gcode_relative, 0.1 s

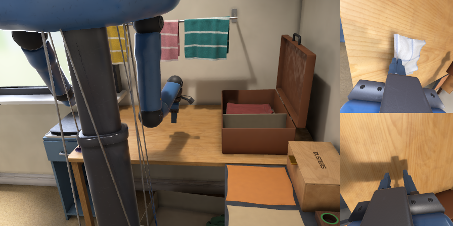R 357 -328 882, 26 4 -96, 94 -25 24, 37. L 565 67 793, -11 -49 -87, -29 -82 49, 3. Base. Camera -1080 -116 1516, 92 -12 -38, -16 -98 -8

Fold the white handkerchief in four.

T2 G91 G1 X0.2 Y0.5 Z-0.4 A0.0 B0.0 C0.0 S2.6
